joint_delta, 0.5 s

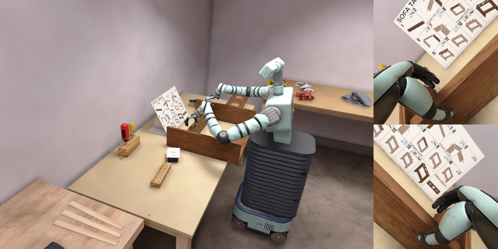R joints 63 51 -40 102 71 -98 83, 611 -193 877, 2 0 -100, 100 -2 2, 48, tips 13 9 104, 17 69 105, 3 70 105. L joints 60 46 -33 100 69 -101 78, 616 186 875, 2 0 -100, -100 2 -2, 48, tips 12 -9 105, 17 -70 106, 4 -69 105. Torso joints 174. Base. Camera 42 1767 1787, 32 -82 -47, -92 -38 4

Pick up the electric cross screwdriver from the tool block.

R524509507505537470511501t500500500i500500500m500500500 L524507508503536468513500t500500500i500500500m500500500 B500500500
